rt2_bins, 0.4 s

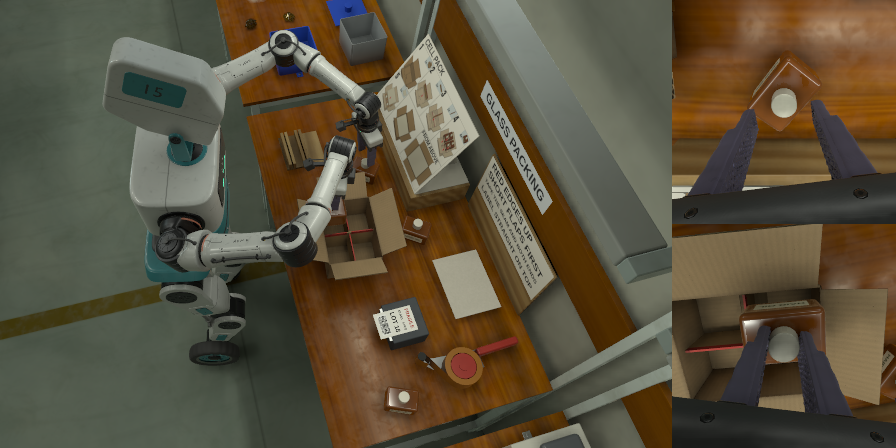R 457 -18 1042, -2 0 -100, 13 99 0, 29. L 579 200 963, 8 3 -100, -36 93 0, 56. Base. Camera 339 -853 2454, 7 47 -88, 100 -7 5

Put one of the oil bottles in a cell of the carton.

0 128 127 121 129 129 128 255 128 128 128 128 128 128 144 128 128 128
